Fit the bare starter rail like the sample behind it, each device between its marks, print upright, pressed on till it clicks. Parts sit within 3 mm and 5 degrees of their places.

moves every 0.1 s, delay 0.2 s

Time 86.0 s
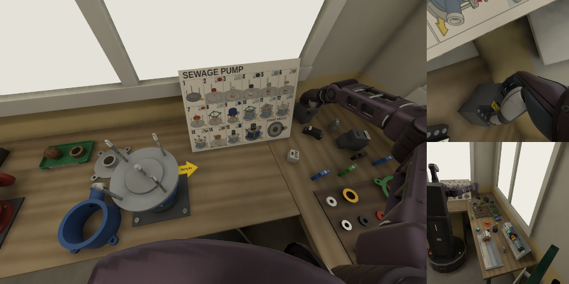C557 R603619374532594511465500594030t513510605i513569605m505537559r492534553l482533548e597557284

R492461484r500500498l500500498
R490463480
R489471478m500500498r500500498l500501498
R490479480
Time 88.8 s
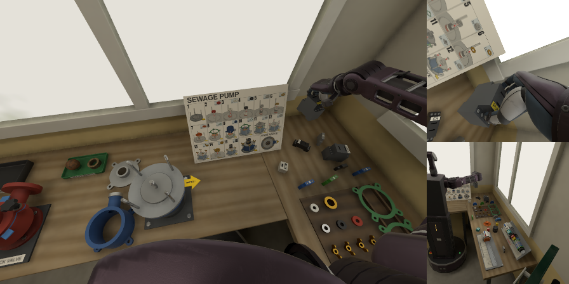C557 R597601363532594512465500594031t513510605i513569605m505538552r491535547l482535543e606546272

R499496499
hold
hold
hold
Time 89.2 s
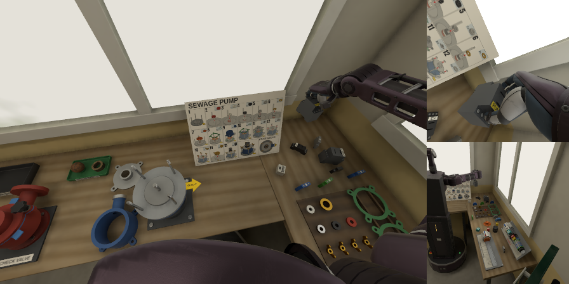C557 R597603363532594512465500594031t513510605i513569605m505538552r491535547l482535543e606546273

hold
B498499496
B495498489
B490498479
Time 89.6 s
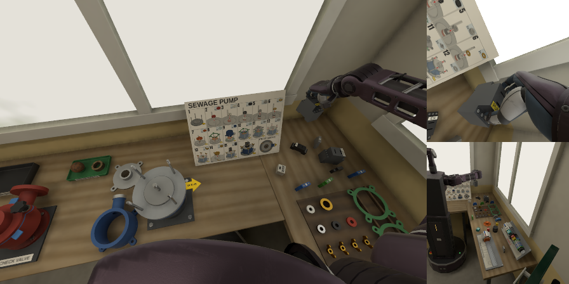C557 R597602363532594512465500594031t513510605i513569605m505538552r491535547l482535543e606546272

B486497469
B481495460
B478494453
Rt499516498r500501499 B474494445
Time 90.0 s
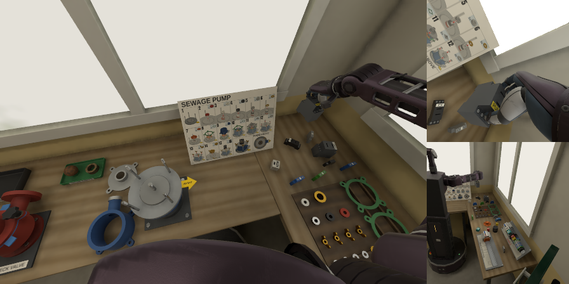C557 R597602362532594511465500594031t513510605i513569605m505538552r491535547l482535543e606546271

B471493437
B468493431
B465492426
B464492423
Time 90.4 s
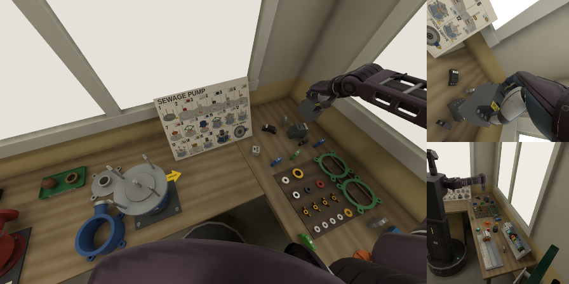C557 R597602362532594512465500594031t513510605i513569605m505538552r491536547l482535543e606546272

B462492419
B462492419
B461492418
B462492418
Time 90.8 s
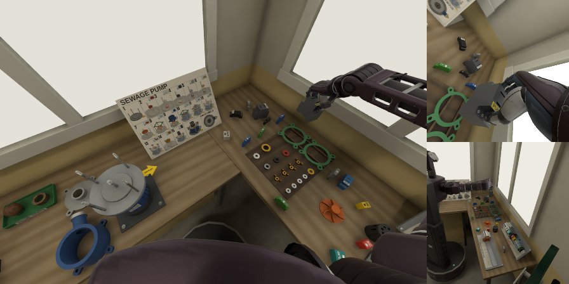C557 R597602362532594512465500594031t512510605i513569605m505538552r491536547l482535543e605546272

B463492420
B464492423
B465493426
B467493430
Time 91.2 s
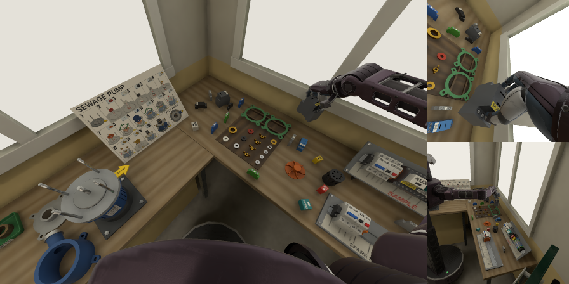C557 R597602363532594512465500594031t512510605i513569605m505538552r491536547l482535543e605546273

B470493436
B474494444
B477495451
B482495460
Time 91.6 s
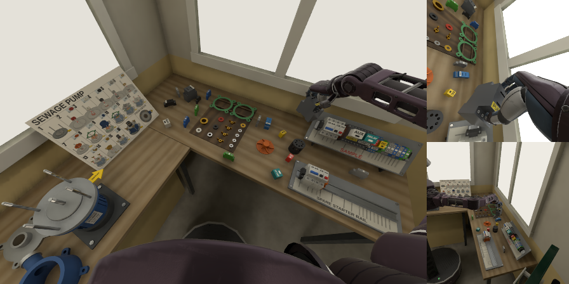C557 R597602363532594512465500594031t512510605i513569605m505538552r491536547l482535543e606546273

B485496468
B490497477
B494499486
hold
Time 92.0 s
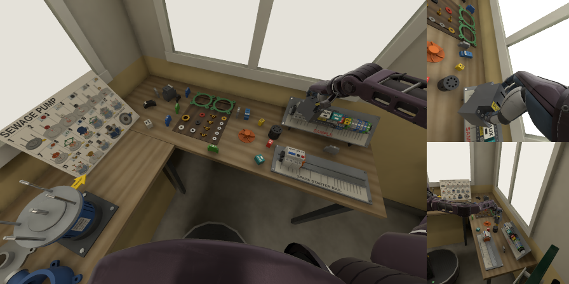C557 R597602363532594512465500594031t512510605i513569605m505538552r491536547l482535543e606546273

hold
Rt501516498
hold
hold
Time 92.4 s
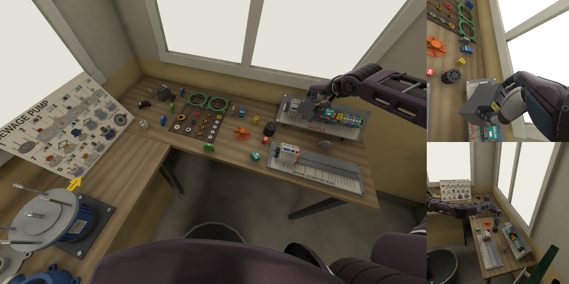C557 R597602363532594512465500594031t512510605i513569605m505538552r491536547l482535543e606546273

hold
hold
hold
R501506491500503500500
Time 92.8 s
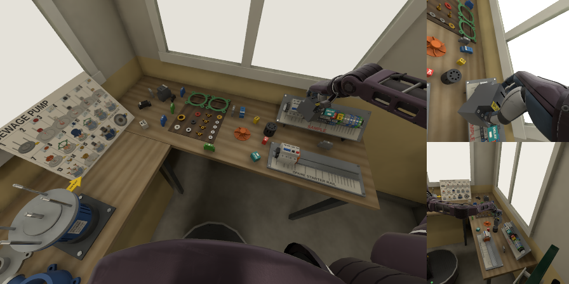C557 R597602363532594512465500594031t513510605i513569605m505538552r491536547l482535543e606546272

R503515482500507500500
R506524473500513500500
R507528470500517500500
R507529469500519500500
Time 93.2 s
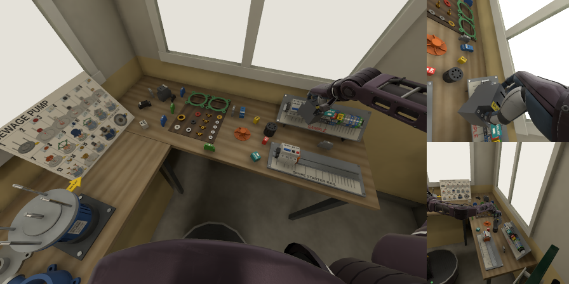C557 R598605360533594510469500595031t513510605i513569605m505538552r491536547l482535543e607547270

R506529469500520501500
R506528470500521501500
R507529470500521500500
R507531470500521500500
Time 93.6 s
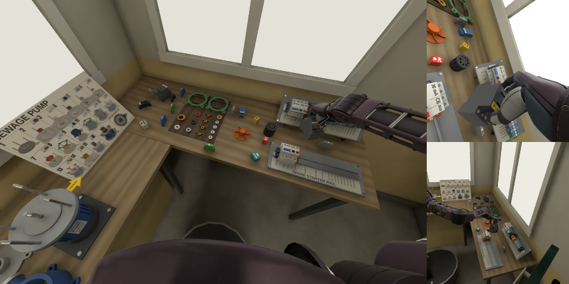C557 R602617348534594502494500600031t513510605i513569605m505538552r491536547l482535543e610552264

R507532471500520500500
R506535476500518500500e498513502
R504537482500515500500e496513506
R501530490e495512508
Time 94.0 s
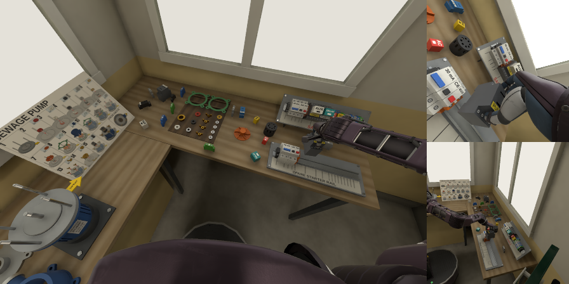C557 R605630336533594493522500598031t513510605i513569605m505538552r491536547l482535543e611558261

R500520496500503500500e496509506
R499510499
R499504499
R499501499
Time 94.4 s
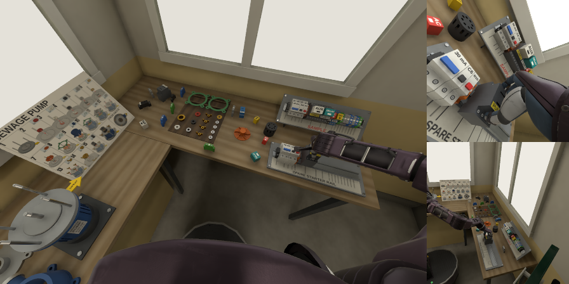C557 R606643331531594488535500594031t513510605i513569605m505538552r491536547l482535543e610562264

hold
hold
hold
R495500500
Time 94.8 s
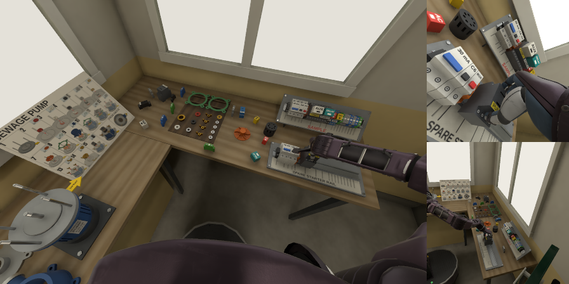C557 R606644331531594488535500594031t513510605i513569605m505538552r491536547l482535543e609563264

R493501501
R491502502500499500500
R493502502
R495504501
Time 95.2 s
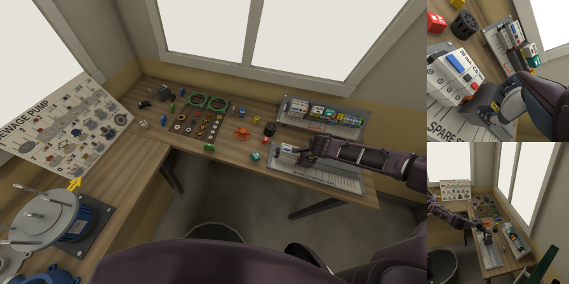C557 R605645331531594489535500594031t513510605i513569605m505538552r491536547l482535543e609564265

R497505500
R499505499
R499504499
hold
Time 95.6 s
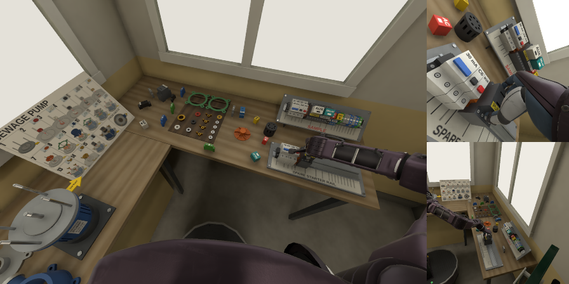C557 R603647332531594489534500594031t513510605i513569605m505538552r491536547l482535543e608565267

R499501499
hold
Rt502516498
hold
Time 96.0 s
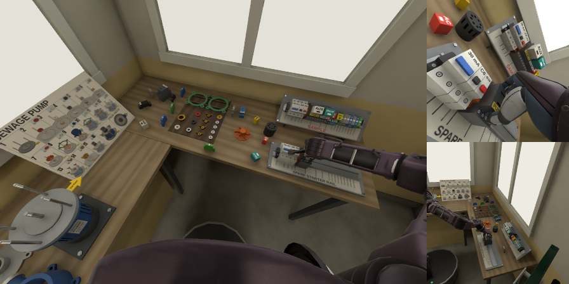C557 R604648332531594489534500594031t512510605i512569605m505538552r491536547l482535543e608565267

R499502500
R500505499
R500508499
R501510499
R502513499
R502514498
R503514498
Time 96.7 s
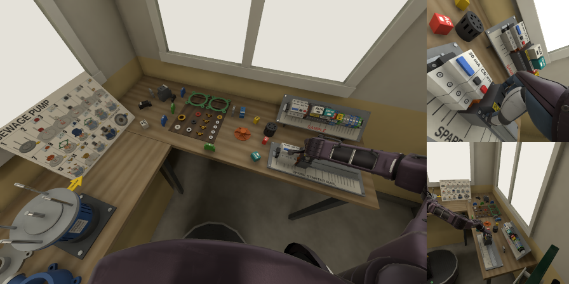C557 R604649333531594489534499594031t511509604i511569605m505538552r491536547l482535543e608566268

hold
R503512498
R502507498
R501503498
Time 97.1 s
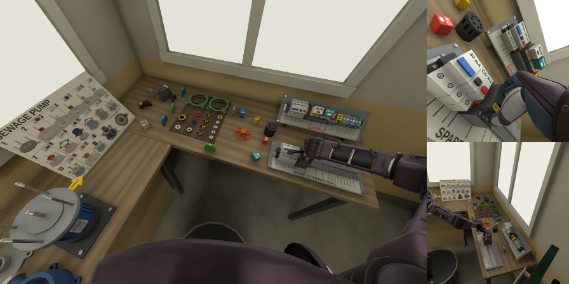C557 R604649334531594489534499594031t510509604i511568605m505538552r491536547l482535543e609567269

R501500498
R500498499
R500497499t501517498
R499497499500500500500
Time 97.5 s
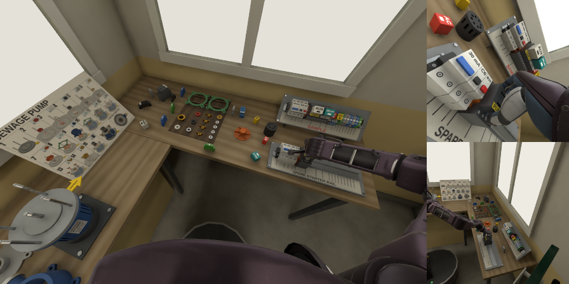C557 R604648332531594489534500594031t512509604i512569605m505538552r491536547l482535543e608566267

R499497499
hold
hold
R499497500
R499496500
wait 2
R499498499t499512499i501489499
R499499499t499504500i500496500
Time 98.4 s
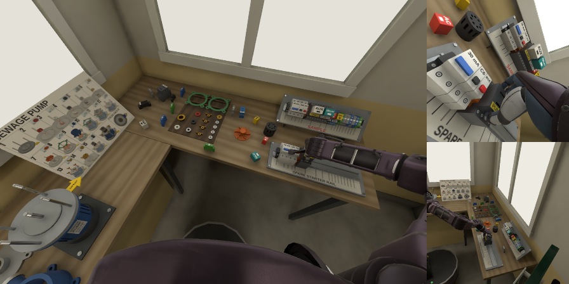C557 R603648332531594489534500594032t513509605i513569605m505538552r491536547l482535543e608566266

Rt500499500i500501500
R498497499t500497500i500503500
R499491499t500495500i500505500
R499484499t500485499i500515499m500499504r500499503l500500502
R499479499t500488500i500512500m500498506l500499503e505488494
R498476499m500499507r500498506l501498505e505487494
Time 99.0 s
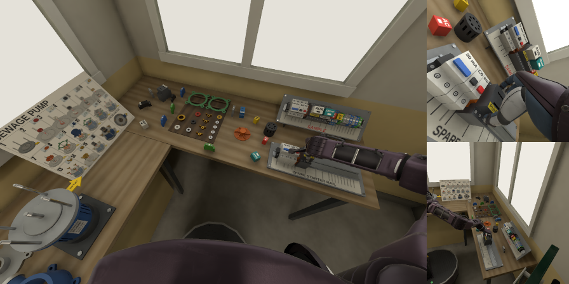C557 R604646332531594489534500594039t513504605i513574606m505538553r491536547l482535543e608565266

R499477499t500499500i500501500m500500505r500500504l500499503e504489495
R499481499m500501504r500500503l500500503e503491496
R499489500r500500502l500500501e502495497
Rl501499502
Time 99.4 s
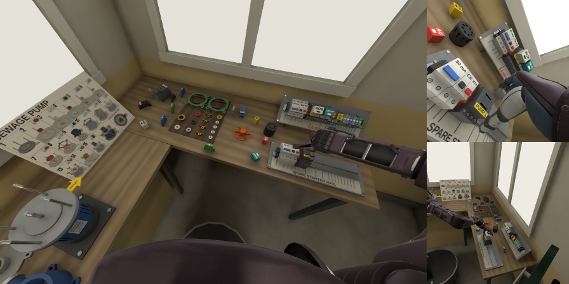C557 R604637332531594489534500594053t513494605i513584606m505536560r491535553l482533547e610561264

R499499499l500500501
Rr500500501l500500501
hold
B501500502
B503500507
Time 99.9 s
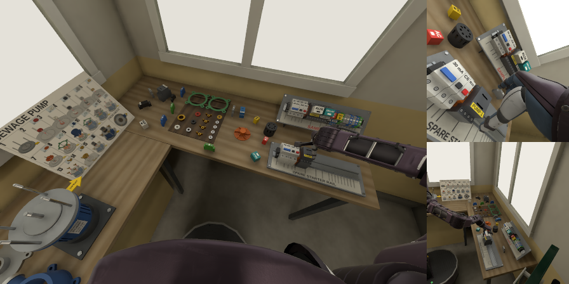C557 R603635332531594489534500594053t513495605i513583606m505537562r491534555l482533550e611559263

B505499515
R499500501 B509498523
B512498531
B515498539
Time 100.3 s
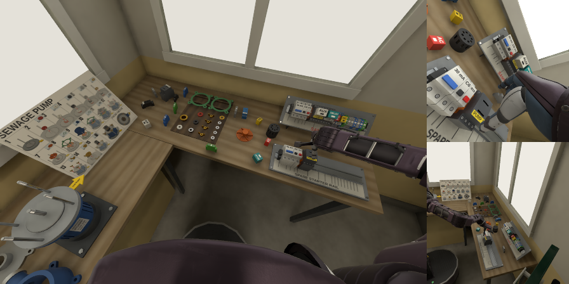C557 R604635332531594489534500594053t513495605i513583606m505537562r491534555l482533550e611559262

B517497546
B520497552
B522497558
B524497564
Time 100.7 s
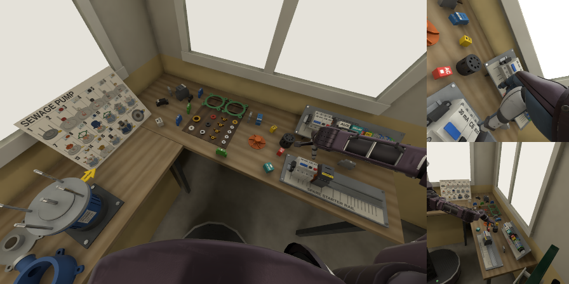C557 R604635332531594489534500594053t513495605i513583606m505537562r491534555l482533550e611559260

B526496570
B528496575
B529496577
B530496580
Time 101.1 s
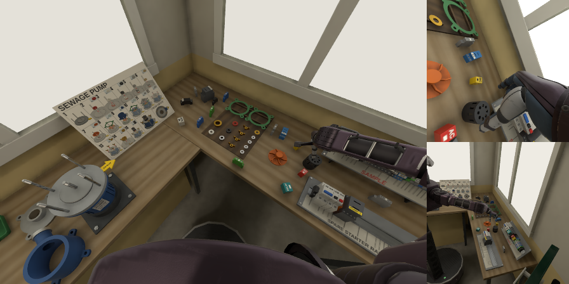C557 R603635332531594489534500594053t513495605i513583606m505537562r491534555l482533550e611559259

B531496583
B532496583
B532496584
B532496585
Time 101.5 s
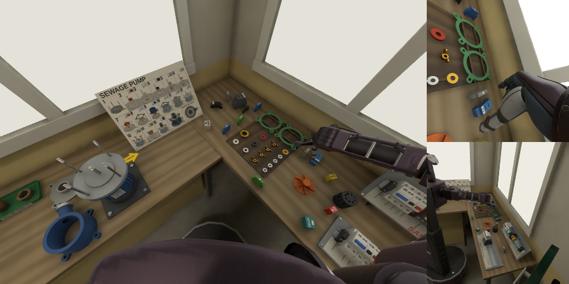C557 R603635332531594489534500594053t513495605i513583606m505537562r491534555l482533550e611559258

B532497584
B531497581
B530496579
B529496577
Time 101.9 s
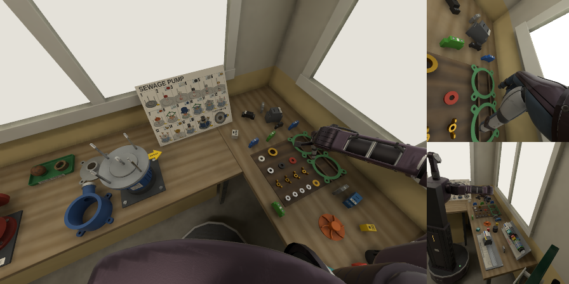C557 R603635332531594489534500594053t513495605i513583606m505537562r491534555l482533550e611559258

B528496573
B526497568
B523497563
B521497558
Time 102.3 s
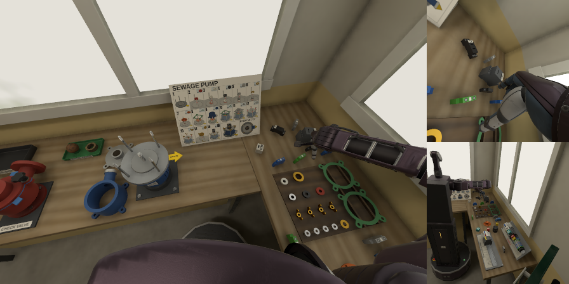C557 R603635332531594489534500594053t513495605i513583606m505537562r491534555l482533550e611559259

B519497551
R499499498500500500500 B517497544
B513498536
R499499499 B511498529
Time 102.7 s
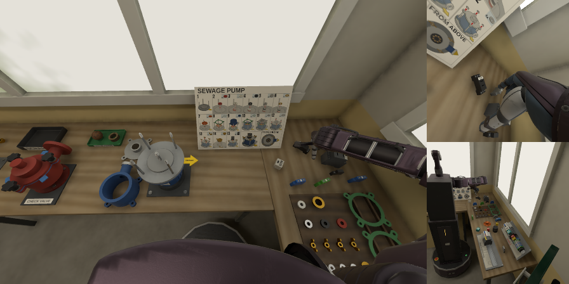C557 R603635332531594489534500594053t513495605i513583606m505537562r491534555l482533550e611559260

B508498522
B505499513
hold
hold
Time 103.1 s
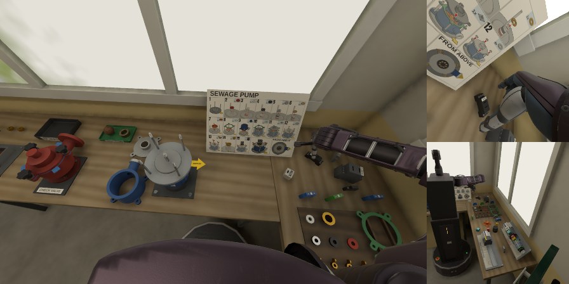C557 R603635332531594488534500594053t513495605i513583606m505537562r491534555l482533550e611559262

hold
R505500497500504501500 B500500500
R511501495501508501500
R516502493501512502500
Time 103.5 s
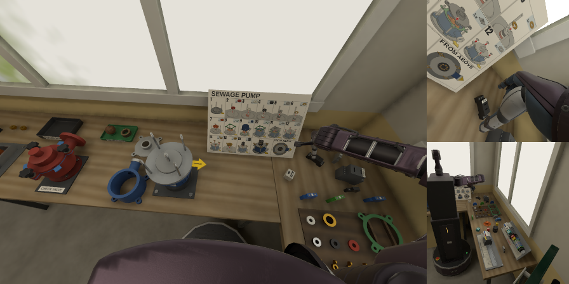C557 R604635332531594488534500594053t513495605i513583606m505537562r491534555l482533550e611559263

R518502492501515503500
R519502491502518503500
R519502491502519503500
R518502491503519503500
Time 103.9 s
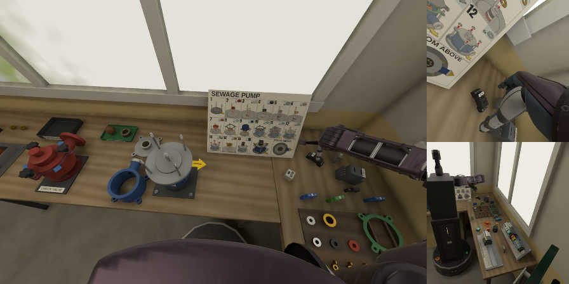C557 R610636329525596485550501586053t513495605i513583606m505537562r491534555l482533550e611560262

R518502492503519503500
R517502492503519502500
R516501492502519502500
R516501492503519502500
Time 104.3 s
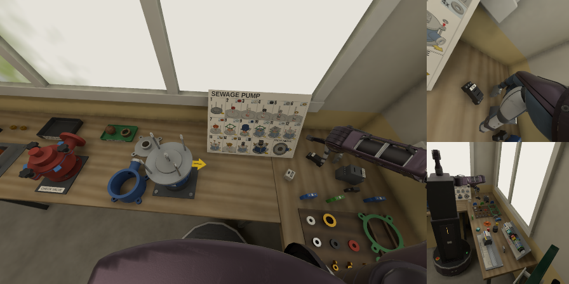C557 R618637326516597483571500570053t513495605i513583606m505537562r491534555l482533550e612560260

R516501492503519502500
R515501493503519502500
R515501493503519501500e499499503
R515502492504519501500
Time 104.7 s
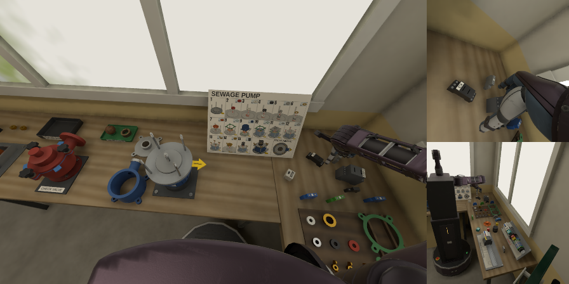C557 R624638323509598483587500549053t513495605i513583606m505537562r491534555l482533550e612561260

R515502492504520501500
R515502492504519501500
R516501492504519500500
R516501492504519500500
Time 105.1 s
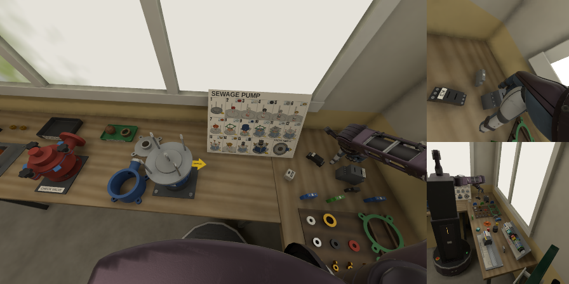C557 R630639320503599487597500523053t513495605i513583606m505537562r491534555l482533550e611561260

R516502491503519500500
R516502491503519500500
R517501491504519499500
R518502491504519499500
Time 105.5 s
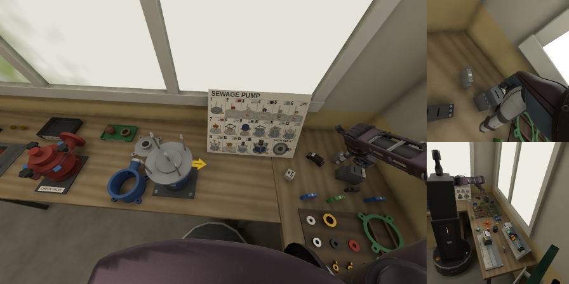C557 R637640317499600492600500497053t513495605i513583606m505537562r491534555l482533550e611562261

R519502490504519499500
R518502491503517499500
R517503491503515498500
R511505494502510499500
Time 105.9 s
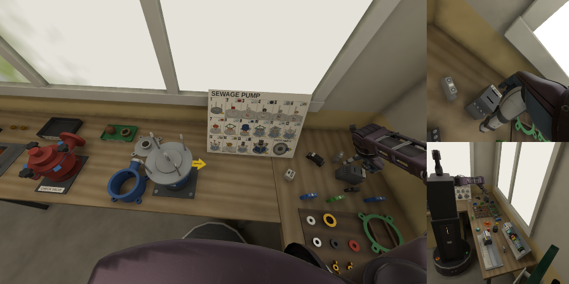C557 R645641314499600498596500471053t513495605i513583606m505537562r491534555l482533550e610564262

R505507496501506499500
R501506499
R499503500
hold
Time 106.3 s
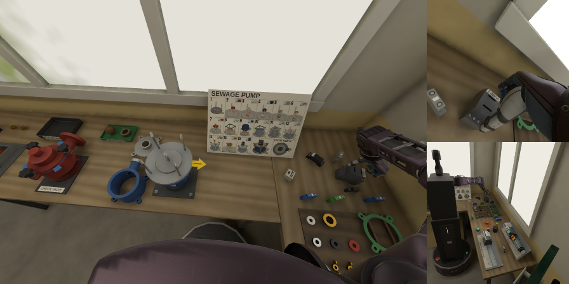C557 R649643312500600500591500459053t513495605i513583606m505537562r491534555l482533550e609566264

hold
R499499499
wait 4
R499499500
hold
hold
hold
R499506500500501500500
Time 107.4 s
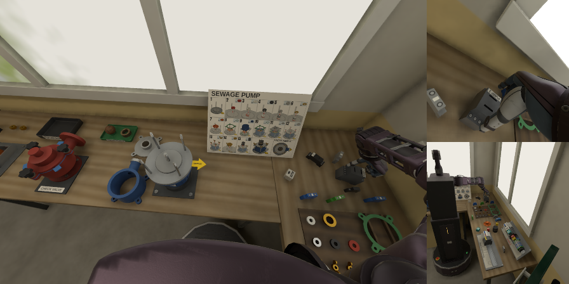C557 R649644312500600500591500459053t513495605i513583606m505537562r491534555l482533550e609567264

R499512500
R499515500e493506509
R499514500e493505507
R499510500
R499506499
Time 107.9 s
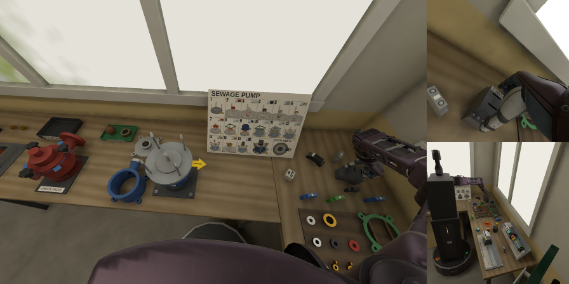C557 R649648312500600499591500459053t513495605i513583606m505537562r491534555l482533550e607569266

R499503499
hold
hold
hold
